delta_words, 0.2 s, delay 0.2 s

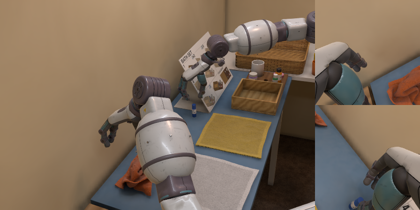R 106 771 1384, 1 100 -1, -100 1 -2, 38, tips 21 29 153, 30 87 155, 6 87 154. L -150 660 893, 0 100 0, 92 0 -40, 119, tips 22 14 152, 30 -130 154, 6 -130 154. Camera 1693, -4 50 86, 100 8 0

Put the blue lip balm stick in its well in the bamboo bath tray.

R down 16 away 4 tipleft 1 open 1t500500500 L right 1 up 1
